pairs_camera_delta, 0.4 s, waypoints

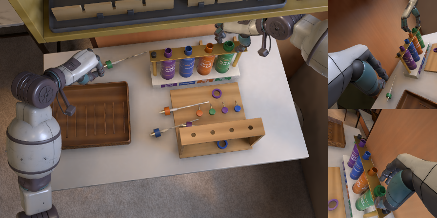R 231 -233 1116, -2 28 96, -81 -56 15, 49, tips 21 22 153, 30 91 155, 6 92 155. L -214 -119 1024, 18 8 98, -54 84 3, 0, tips 17 -49 149, 31 -60 154, 9 -57 77. Base. Camera 1195, 0 -34 -94

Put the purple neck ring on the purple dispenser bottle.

R: position x=-2 y=+15 z=-33 rotation rx=+3.0 ry=-2.3 rz=-6.3 grip=-2 thumb thumb_x=+0 thumb_y=+2 thumb_z=+0 index index_x=+0 index_y=+0 index_z=+0 middle middle_x=+0 middle_y=+0 middle_z=+0 | L: position x=+0 y=+1 z=+1 rotation rx=-0.1 ry=+0.0 rz=+0.0 thumb thumb_x=+4 thumb_y=-13 thumb_z=-5 index index_x=-1 index_y=+16 index_z=-8 middle middle_x=+0 middle_y=+2 middle_z=+5 | base forward=+0 left=+0 turn_left=+0.0
